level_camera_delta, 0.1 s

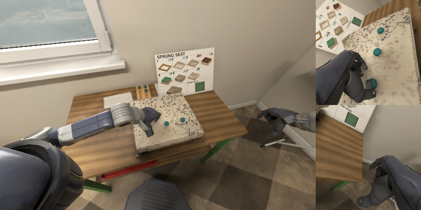R 465 446 256, 0 100 0, 13 0 99, 54, tips 15 0 124, 15 94 125, 6 44 75, -10 41 66, -21 39 59. L -27 525 310, 3 100 4, -68 5 -73, 16, tips 15 -26 103, 17 -70 108, 7 -44 74, -10 -40 66, -21 -39 59. Base. Head 11 50. Camera 612, 0 76 65, 100 0 0

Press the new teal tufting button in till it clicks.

R500500501500500500499t500500500i500500500m500500500r500500499l500500499 L500513501500500500502t502503505i500500500m500500500r500500500l499500500 B500500500
